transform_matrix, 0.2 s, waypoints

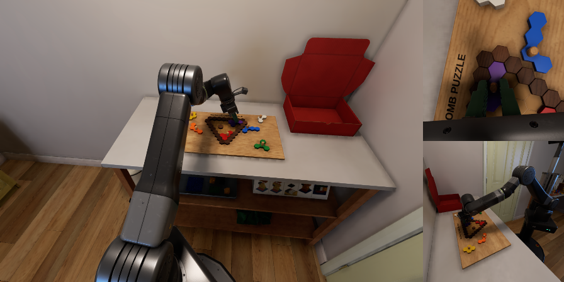R 390 -665 43, -19 -32 -93, -86 51 0, 17. Camera -108 -57 656, 53 -47 -71, -66 -75 0
matrix: -0.475 -0.859 -0.191 0.390 -0.797 0.512 -0.319 -0.665 0.372 0.001 -0.928 0.043; gripper: 0.017

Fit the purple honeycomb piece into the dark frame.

matrix: -0.469 -0.862 -0.194 0.389 -0.801 0.507 -0.318 -0.666 0.372 0.006 -0.928 0.041; gripper: 0.021
